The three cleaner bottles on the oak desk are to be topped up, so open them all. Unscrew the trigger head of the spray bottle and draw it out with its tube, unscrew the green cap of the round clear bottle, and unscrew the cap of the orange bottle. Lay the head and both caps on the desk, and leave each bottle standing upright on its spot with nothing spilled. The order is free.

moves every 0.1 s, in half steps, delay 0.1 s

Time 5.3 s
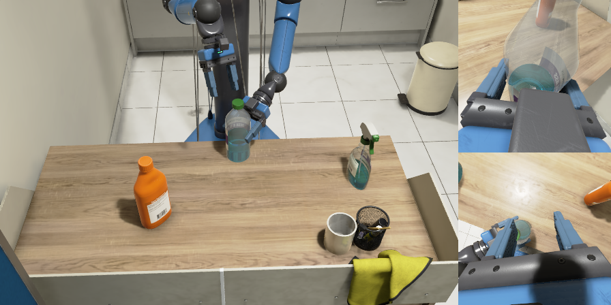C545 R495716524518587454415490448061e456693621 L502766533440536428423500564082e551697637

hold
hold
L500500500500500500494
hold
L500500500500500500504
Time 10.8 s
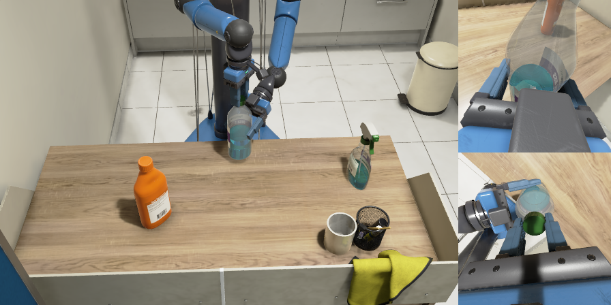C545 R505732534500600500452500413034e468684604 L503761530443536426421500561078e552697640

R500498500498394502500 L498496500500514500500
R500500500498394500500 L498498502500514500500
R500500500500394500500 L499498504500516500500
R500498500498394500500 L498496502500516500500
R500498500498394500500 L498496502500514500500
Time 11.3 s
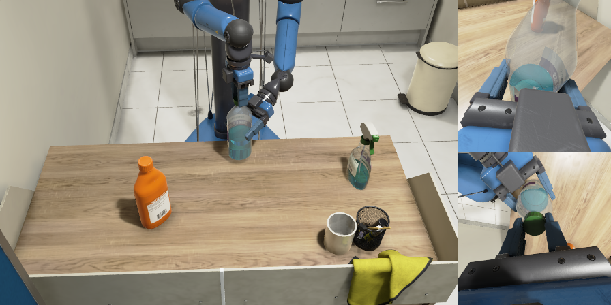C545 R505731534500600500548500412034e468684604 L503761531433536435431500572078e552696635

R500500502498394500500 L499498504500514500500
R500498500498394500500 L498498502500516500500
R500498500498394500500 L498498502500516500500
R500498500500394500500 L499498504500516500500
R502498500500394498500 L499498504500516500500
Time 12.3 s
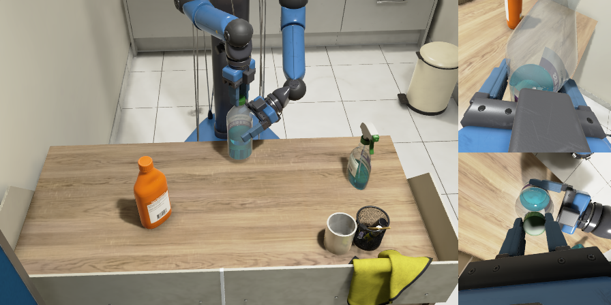C545 R505731534500600500558499581034e468684603 L502761532417536457454500589078e553694623

R502498502498394500500 L498498502500516500500
R500498502500394498500 L498498502500514500500
R500498502500394498500 L498498502500514500500
R500498502500396500500 L498498502500516500500
R500498502500394500500 L498498502500516500500
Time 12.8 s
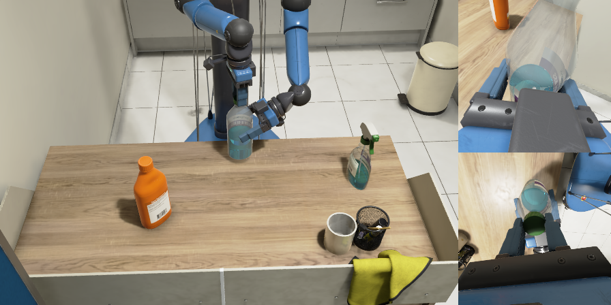C545 R505731534500600500462500592034e468684604 L502761532412536470468500595078e554691613

R500498502500394500500 L498498502500514500500
R500496500500394500500 L500496502500512498500
R500494502500396500500 L500496502500508498500
R500490502500404500500
R500488502500416500500 L498500502500502500500
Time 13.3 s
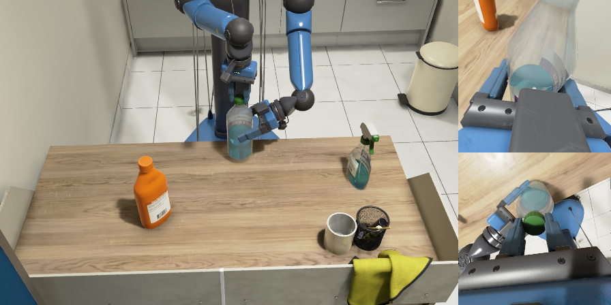C545 R505730533500600500402500518034e468684604 L502760532409536481479500598078e554686604

R500486502500442500500
R498494502500468500500 L500496498
R500498500500486500500
hold
hold
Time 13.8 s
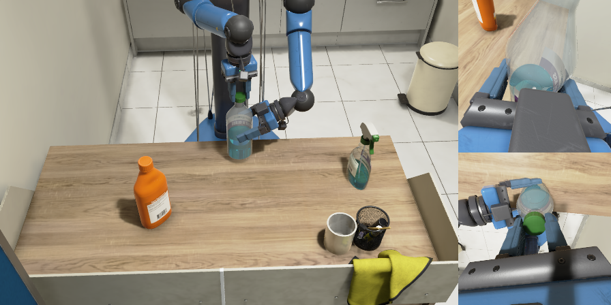C545 R505728534500600500404500471034e468684603 L502761532409536482480500598078e554686603

R500498502500500500500
hold
R498490502
R496482501500502500500
R485476496500512500500 L500498502500496500500
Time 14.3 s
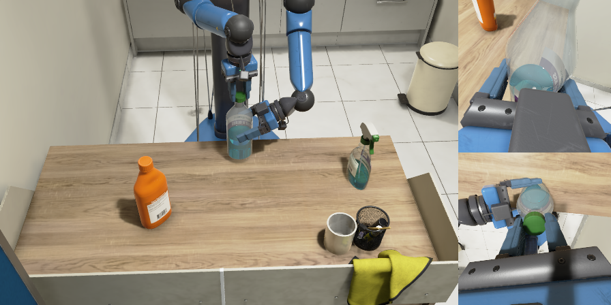C545 R505728534500600500405500470034e469684603 L502761532408536482480500598078e554686603

R468476493500522500500 L500498502500490500500
R444490493500534500500 L500498502500480500500
R422510493500542500500 L500498502498470500500
R410530497500538500500 L499498504498462500500
R409546501500530502500 L501496504500458502500
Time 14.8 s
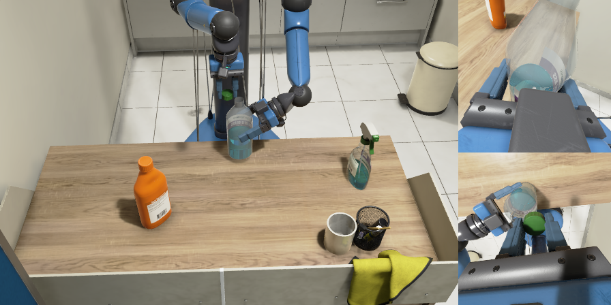C545 R494725532500600500400500495034e464685604 L502761532412536468466500594078e554691615

R411556503500524502500 L503496504500456502500
R413560503500520500500 L503498504500456502500
R416564504500518500500 L505500503500460502500
R417566504500516500500 L505504505500464500500
R417566504498516502500 L503510504500476500500
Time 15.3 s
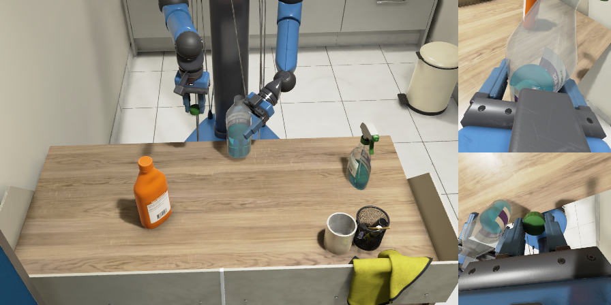C545 R469740532500600501402500518034e453690610 L502761533431536437432500573078e552697637

R419564503498516502500 L501516504500488500500
R420566505500514500500 L500518502500494500500
R420568505500512500500 L502518502
R420568505498512500500 L502512500
R422568507498512502500 L500506500
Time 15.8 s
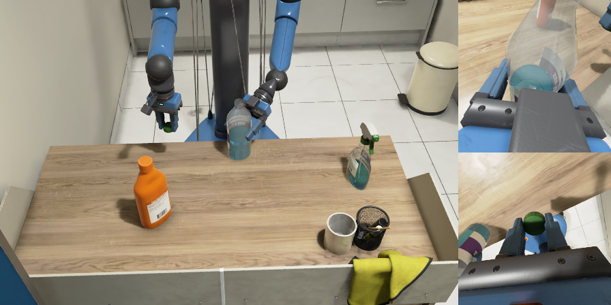C545 R447759534501600501405500532034e446691613 L503766534440536428423500564078e552697639

R422568507500514502500
R422568507500512500500
R432568505498510500500
R448566505498508502500
R468556501
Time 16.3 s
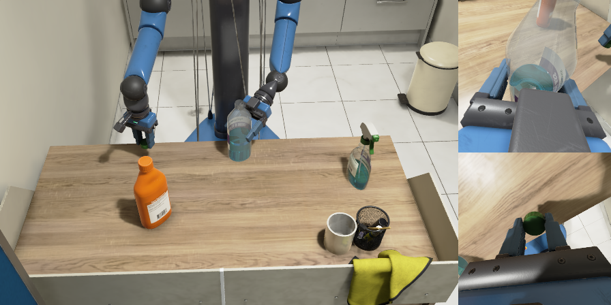C545 R426779536501600501409500542034e439689608 L503766534440536428423500564078e552697638

R486546500500502500500
R496532501500502500500
R500518502
hold
R500502500
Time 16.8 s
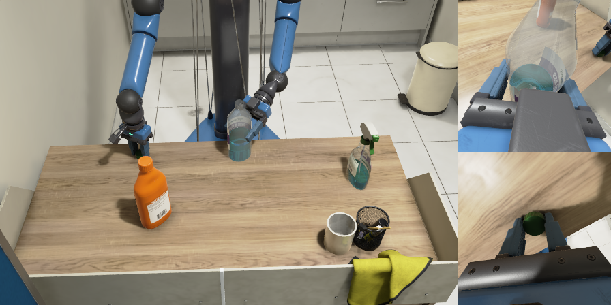C545 R421791536500600501411500545034e435683598 L503766534440536428423500564078e552697638

hold
hold
hold
hold
L500498500
hold
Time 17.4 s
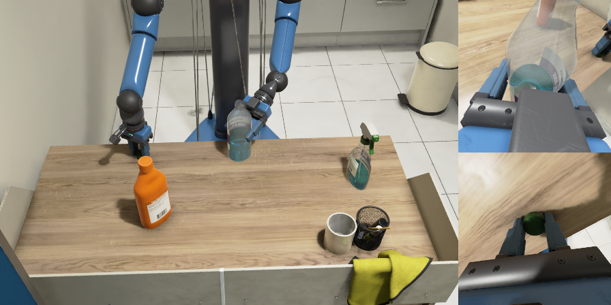C545 R421791536500600501410500545034e435683597 L503766534440536428423500564078e552697638

hold
R500498500
L500498502
hold
hold
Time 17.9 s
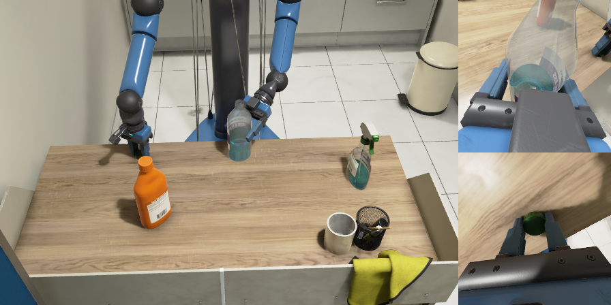C545 R421791536500600501410500545034e435683597 L503766534440536428423500564078e552697638

L500498500
R500500500500500500540 L500498500500500500516
R500500500500500500540
R500498500500500500540
R500498500498500500540
